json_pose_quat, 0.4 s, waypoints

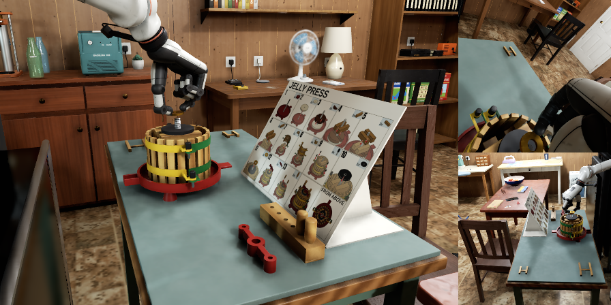R 679 -73 205, 1 0 -100, 91 41 1, 17, tips 24 39 155, 24 91 156, 9 64 89, -14 61 80, -31 60 72. Base. Camera 354 -974 414, 44 84 -31, 89 -46 0
{"arm": {"position": [0.679, -0.073, 0.205], "rotation": [0.005, 0.544, 0.839, 0.004], "gripper": 0.017, "thumb": [0.024, 0.039, 0.155], "index": [0.024, 0.091, 0.156], "middle": [0.009, 0.064, 0.089], "ring": [-0.014, 0.061, 0.080], "little": [-0.031, 0.060, 0.072]}, "base": [0.000, 0.000, 0.000]}

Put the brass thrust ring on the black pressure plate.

{"arm": {"position": [0.680, -0.074, 0.204], "rotation": [-0.004, 0.544, 0.839, 0.003], "gripper": 0.001, "thumb": [0.024, 0.043, 0.153], "index": [0.024, 0.087, 0.154], "middle": [0.009, 0.063, 0.089], "ring": [-0.014, 0.061, 0.079]}}
